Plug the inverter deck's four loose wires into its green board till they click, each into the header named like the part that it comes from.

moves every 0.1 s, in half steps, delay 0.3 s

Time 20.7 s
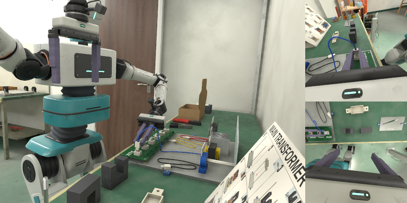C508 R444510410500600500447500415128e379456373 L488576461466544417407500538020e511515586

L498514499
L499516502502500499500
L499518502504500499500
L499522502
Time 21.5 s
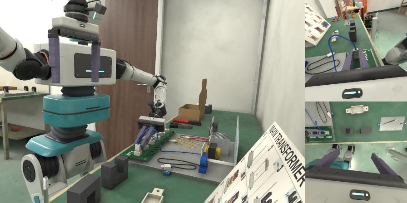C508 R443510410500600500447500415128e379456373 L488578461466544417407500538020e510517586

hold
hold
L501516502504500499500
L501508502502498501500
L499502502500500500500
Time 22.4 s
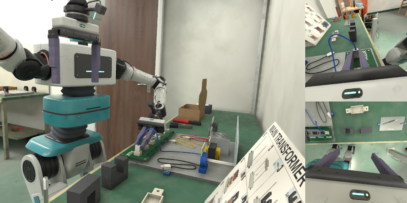C508 R444510410500600500447500415128e379456373 L488579461466543416407500538020e510518586

hold
hold
hold
L500500500500500500512
hold
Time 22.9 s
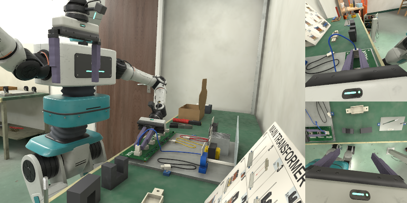C508 R444510410500600500447500415128e379456373 L488579461466543416407500538020e510518586

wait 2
L499500502
L502488507
L507472514
L515448521501496502500
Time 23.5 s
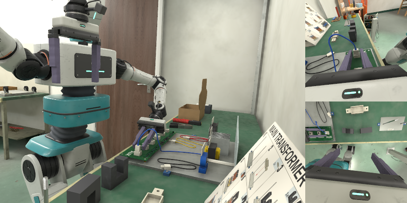C508 R444510410500600500447500415128e379456373 L488579461466543416407500538032e510518586

L522430525507492506500
L524436517516486511500
L521452506522478516500
L521460499526472519500
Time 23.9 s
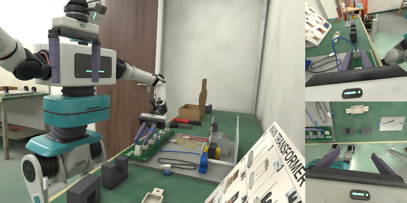C508 R444510410500600500447500415128e379456373 L491570465467544416407498536032e507511592

L520464495527470522500
L519470491529468522500
L520474487529468522500e527476470
L528476483532464525500e537472456
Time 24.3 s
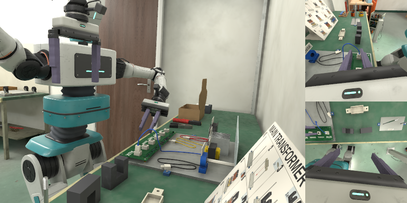C508 R444510410500600500447500415128e379456373 L496560466475554420403482518032e507503593

L532476475540456529500e547464432
L534480468545452533500
L533486461545452533500
L532494459545452533500
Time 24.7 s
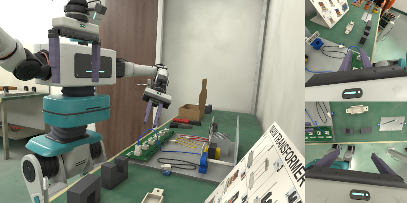C508 R444510410500600500447500415128e379456373 L502553462485572432409463480032e515497583

L530502458545452533500
L528512458543452532500
L528520458544452530500
L526528459544452530500e505486383
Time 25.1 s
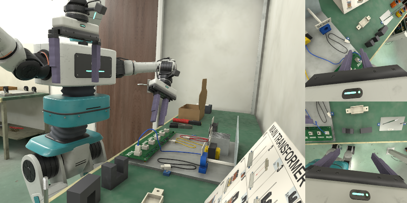C508 R444510410500600500447500415128e379455373 L508551455486587452431457442032e525488559

L523536461544452530500
L522544465544454530500
L518554472542456530500
L515560477535462524500
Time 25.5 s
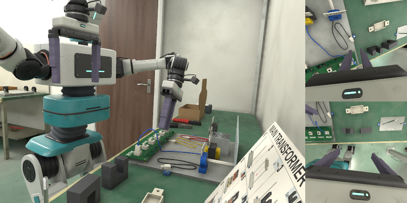C508 R444510410500600500447500415128e379456373 L514556446476594477468470410032e527486533

L511562482526470518500
L509556490514482508500
L505544495
L503526497500498500500
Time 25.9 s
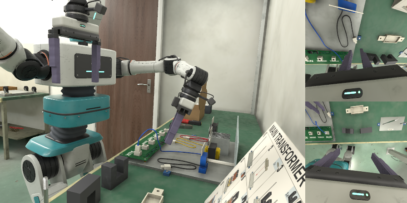C508 R444510410500600500447500415128e379456374 L517568440460592495502496400032e523495512

L502510499
hold
hold
hold
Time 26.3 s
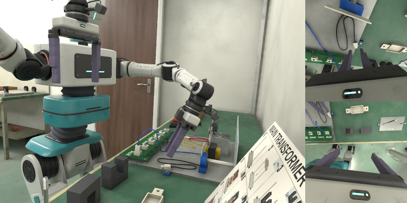C508 R444510410500600500447500415128e379456373 L518576439457590497507501400032e522499510

L500506500
L502516501
L502530501500498500500
L500538500500496500500
